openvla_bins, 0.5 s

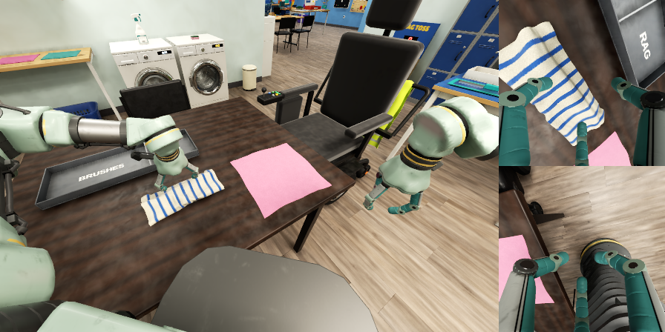R 351 98 483, 0 72 69, -21 68 -71, 46, tips 0 -31 146, 27 15 147, -27 15 147. L -252 29 620, -21 43 88, -49 -82 29, 99, tips 0 58 147, 50 -29 147, -50 -29 147. Base. Camera 537, 0 -72 -70

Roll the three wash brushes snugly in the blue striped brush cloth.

128 128 128 128 128 128 82 128 128 128 128 128 128 128 128 128 119 124 145 121 130 123 179 128 128 128 128 128 128 128 128 128 128 128 128
